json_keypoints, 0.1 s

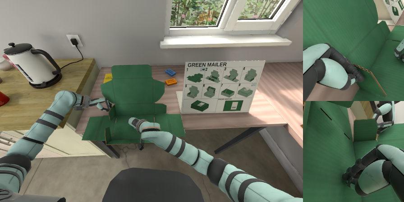R 400 124 836, 38 5 -92, 46 85 24, 0, tips 10 36 101, 19 37 104, 3 42 106. L 445 267 886, -27 -54 -80, -84 54 -8, 0, tips 9 -42 101, 16 -33 101, 1 -42 105. Base. Head 4 46. Camera 114 7 1406, 63 5 -78, 7 -100 -1
{"right": {"points": [354.8, 117.5, 946.4, 395.6, 115.1, 833.2, 404.8, 132.2, 837.9], "thumb": [9.6, 35.7, 100.6], "index": [19.0, 37.0, 103.8], "middle": [3.5, 42.2, 105.9]}, "left": {"points": [477.0, 331.3, 982.5, 436.4, 272.4, 885.6, 453.2, 261.6, 887.3], "thumb": [9.4, -42.1, 100.6], "index": [16.5, -32.9, 101.5], "middle": [1.1, -42.3, 105.3]}, "base": [0.0, 0.0, 0.000], "head": [0.073, 0.807]}

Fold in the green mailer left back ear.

{"right": {"points": [354.4, 117.9, 938.3, 394.7, 114.7, 824.9, 403.9, 131.9, 829.4], "thumb": [10.8, 35.3, 100.8], "index": [21.7, 41.8, 105.7], "middle": [3.7, 41.4, 105.4]}, "left": {"points": [472.0, 303.8, 988.3, 435.5, 254.6, 884.6, 450.8, 242.0, 887.1], "thumb": [14.8, -61.0, 89.7], "index": [16.0, -22.4, 95.5], "middle": [4.4, -31.7, 100.0]}}
